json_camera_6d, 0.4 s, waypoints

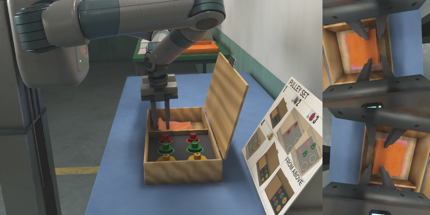R 2 67 1362, 6 88 46, 100 -7 -1, 33. L 0 38 1450, 7 98 20, -100 7 0, 33. Base. Camera 1379, -4 -94 -33
{"right": {"position": [0.002, 0.067, 1.362], "rotation": [-0.026, -0.461, 0.887, 0.998, -0.069, -0.006], "gripper": 0.033}, "left": {"position": [0.000, 0.038, 1.450], "rotation": [0.013, 0.196, -0.981, -0.998, 0.068, 0.000], "gripper": 0.033}, "base": [0.000, 0.000, 0.000]}

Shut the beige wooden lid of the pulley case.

{"right": {"position": [0.001, 0.052, 1.356], "rotation": [-0.027, -0.462, 0.887, 0.998, -0.070, -0.006], "gripper": 0.033}, "left": {"position": [0.000, 0.030, 1.447], "rotation": [0.013, 0.197, -0.980, -0.998, 0.069, 0.001], "gripper": 0.033}, "base": [0.000, 0.000, 0.000]}
